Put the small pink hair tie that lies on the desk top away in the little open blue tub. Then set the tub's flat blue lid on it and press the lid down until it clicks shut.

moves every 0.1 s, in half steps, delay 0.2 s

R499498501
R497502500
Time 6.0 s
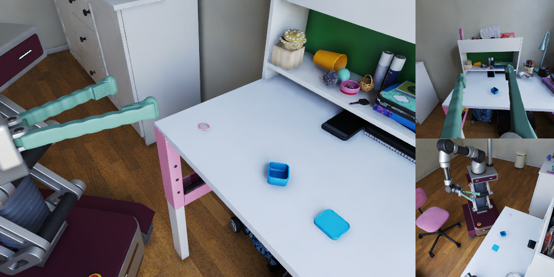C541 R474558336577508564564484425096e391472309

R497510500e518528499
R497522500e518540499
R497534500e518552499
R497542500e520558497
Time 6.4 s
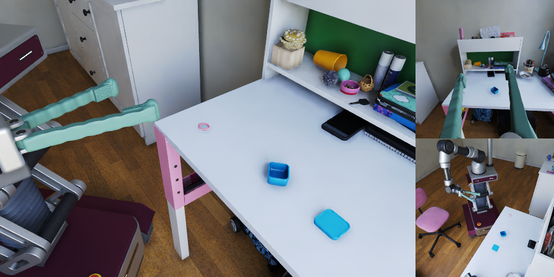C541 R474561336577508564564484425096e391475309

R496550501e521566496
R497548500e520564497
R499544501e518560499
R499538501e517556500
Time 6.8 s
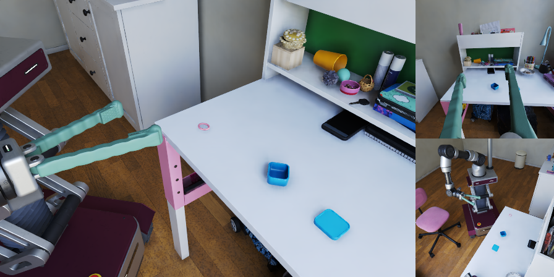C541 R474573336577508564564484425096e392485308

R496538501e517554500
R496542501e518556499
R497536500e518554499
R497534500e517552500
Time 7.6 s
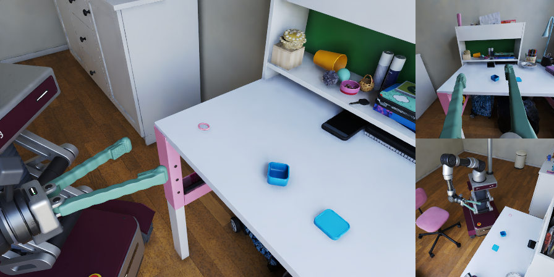C541 R474589336577508564564484425096e392502308

R497538500e517554500
R497538500e516554499
R497536500e514552500
R497528500e514546503
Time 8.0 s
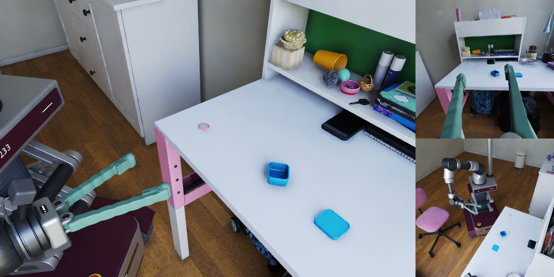C541 R474599336577508564564484425096e392511308

R497514500e514532503
hold
hold
hold
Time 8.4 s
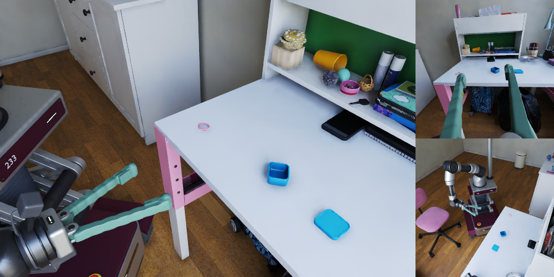C541 R474602336577508564564484425096e391516309

hold
hold
R501502513499500501500
R504504527497500506491
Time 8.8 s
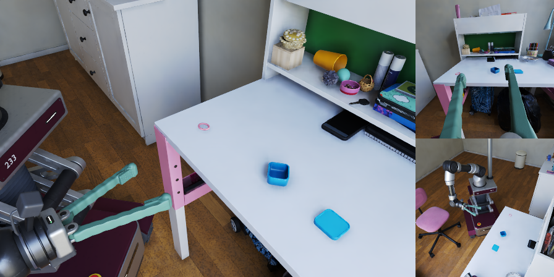C541 R474602336577508564564484425096e391516309

R511508551494500511500
R516512574491500514487
R523514592490500518500
R526514601489500523492
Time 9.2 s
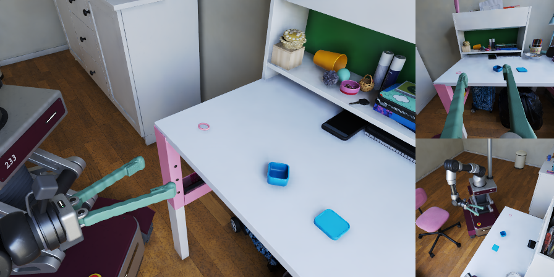C541 R477604346576516563565486425079e395511314

R525516605489500523500
R526516606487498521492
R526516606487498521500
R525518605489500523491
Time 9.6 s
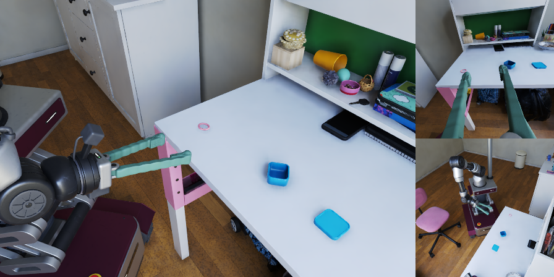C541 R483607368572533561567490427063e404502327

R525522602489500523500
R526528603489500523500
R525534602487500521500
R522540596487500521500
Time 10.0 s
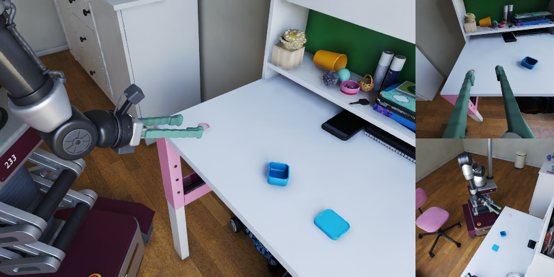C541 R490613393564551558569496428054e414497343

R519544585489500520500
R515544569490500518500
R508534548493500513500
R504522530496500507500
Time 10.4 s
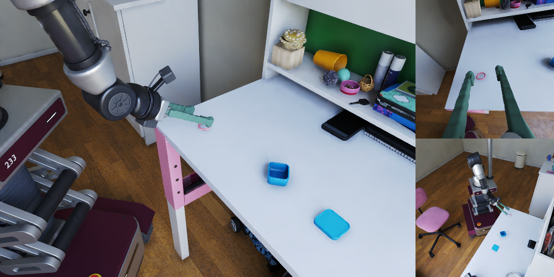C541 R494622410555564553570500428054e424498358

R501508513
hold
hold
R497500500
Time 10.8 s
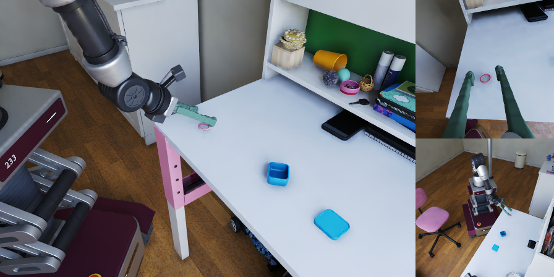C541 R494624413554566552570500428054e426499362

hold
hold
hold
hold
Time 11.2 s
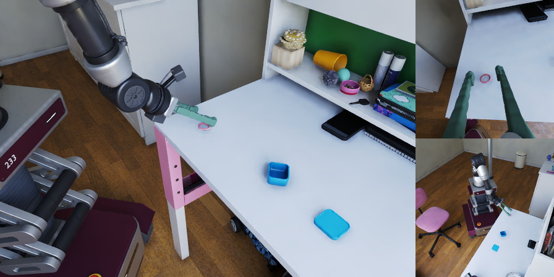C541 R495625412554566552569500428054e427499362

hold
R493498504
hold
hold
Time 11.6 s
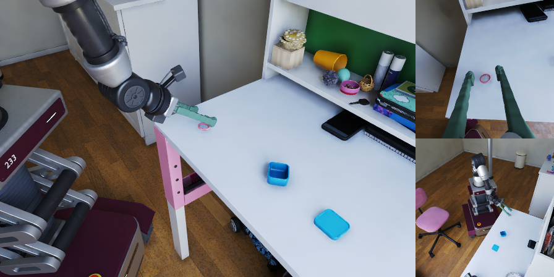C541 R494625413554566552569500428054e426499362

hold
R499504504500500500497
R499508507499500501495
R499518510
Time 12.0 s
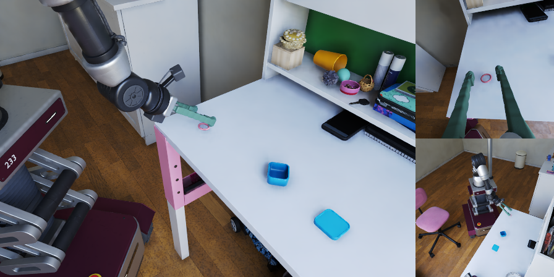C541 R494625413554566552569500428053e427499362

R499522510
R500524508
R497520506
R496514504
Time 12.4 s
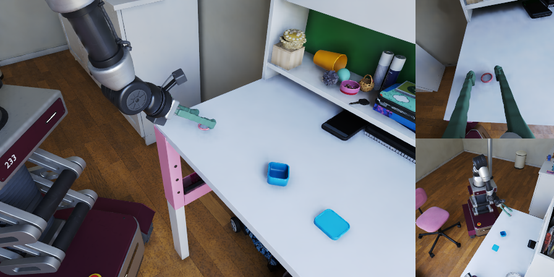C541 R495629414554566552569500428049e430502364

R497510503500500500497
R499506501
hold
hold
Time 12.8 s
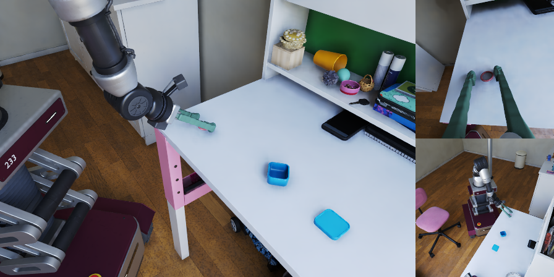C541 R495632415554566552570500428046e432504364

R497502500499500499490
hold
R500502497500502500500
hold
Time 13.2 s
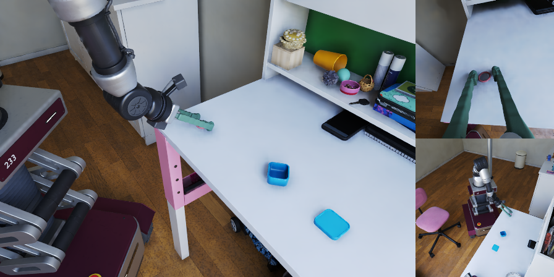C541 R494632415554566553570500428036e432504364

R501502499499502499497
hold
hold
hold
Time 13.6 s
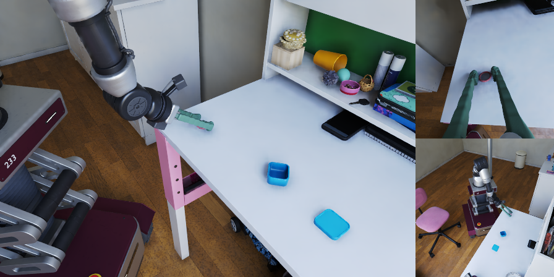C541 R494632415554566552569500428034e432504365

R500502500500500500497
hold
hold
R499500499
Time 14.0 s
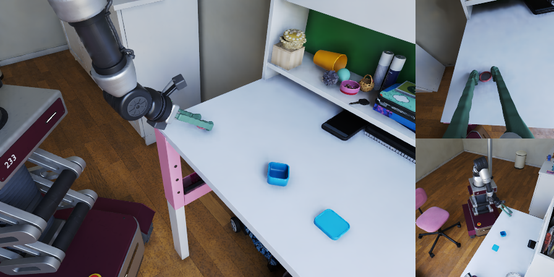C541 R494632415554566553569501428031e432504364

R496494496
R493484493e496506482
R492468494e487494482
R492460497e483488486
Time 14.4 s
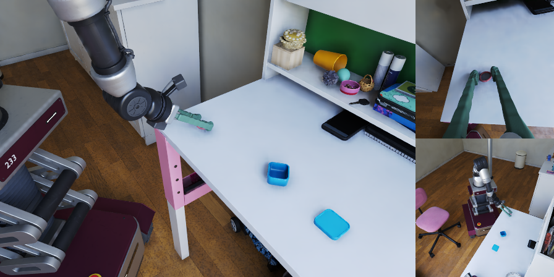C541 R494630414554566552569500428031e431503363

R494468500e490494487
R496484501e504508487
Re511516489
R497498503
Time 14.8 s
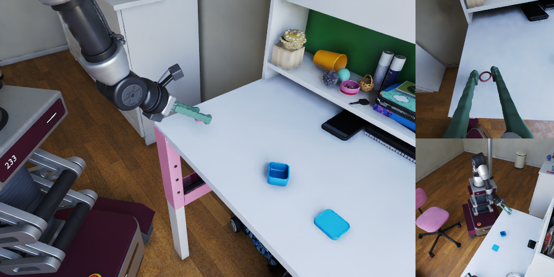C541 R493624413554566552569500428031e426498363

hold
hold
R503494494500502500500
R510490482500504500500
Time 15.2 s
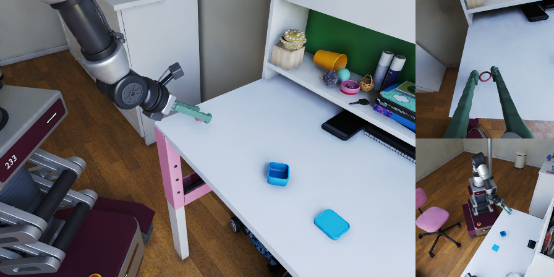C541 R493624414554566552569500428031e426498363

R521482465500508500500
R534476449500512500500
R544478434500514500500
R552482421500518500500
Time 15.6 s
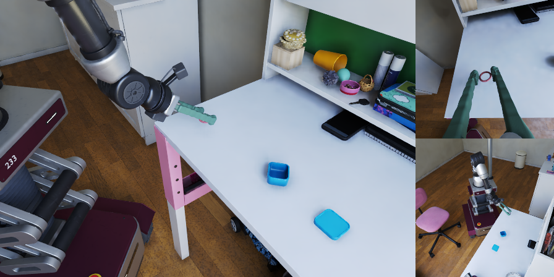C541 R500620405558566548564500423031e423497360

R556488414500520500500e507532448
R557492416500520497500
R556498414500518497500
R554502418500518500500
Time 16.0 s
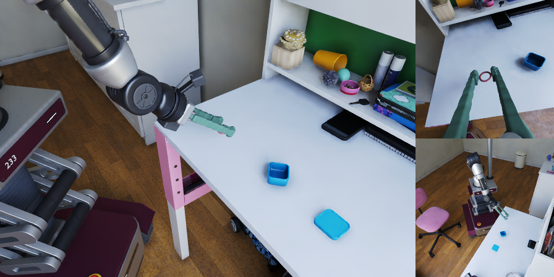C541 R511618388563566541554500416031e421498351

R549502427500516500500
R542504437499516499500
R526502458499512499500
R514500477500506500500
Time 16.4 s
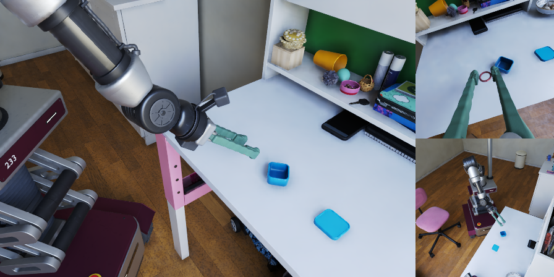C541 R522619372568566533543500410031e422504345

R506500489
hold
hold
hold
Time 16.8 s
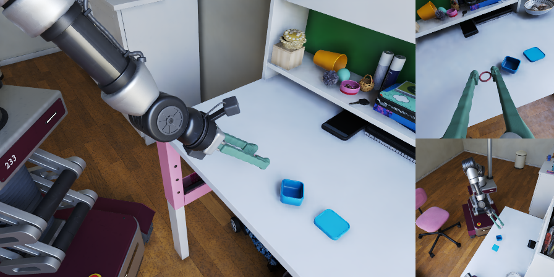C541 R525619368568566531541500409031e422505343

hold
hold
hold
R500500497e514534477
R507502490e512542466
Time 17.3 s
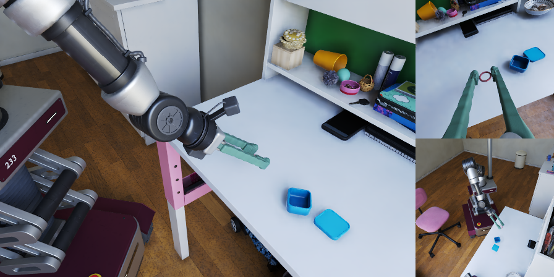C541 R525619368568566531541500409031e422505343

R519504479e512556449
R530504468e516564451
R543502449e531558480
R551504441
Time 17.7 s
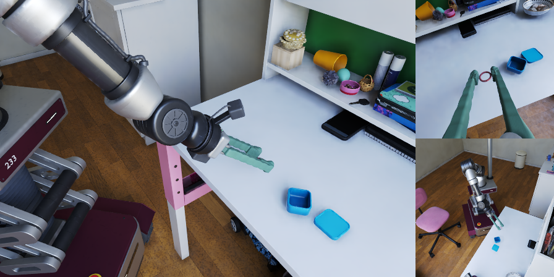C541 R530620363568566531541500409031e422510336

R547504448
R537506458
R526508469
R514514480
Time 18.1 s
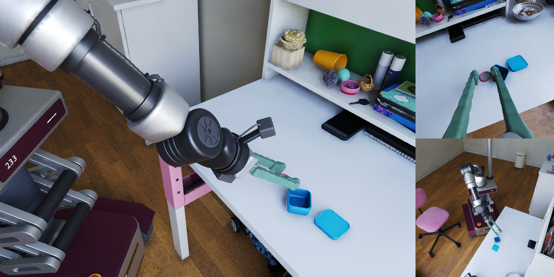C541 R540621352568566531541500409031e428516339

R507516490
R501514496500502500512
R497510500
hold
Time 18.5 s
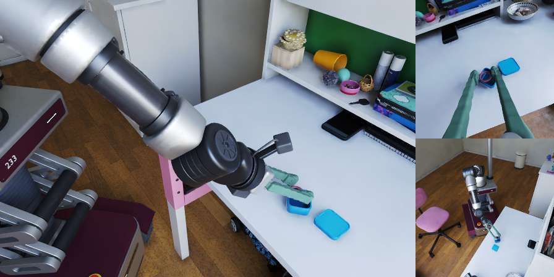C541 R544624348568566531541500409031e431520339

hold
hold
hold
hold
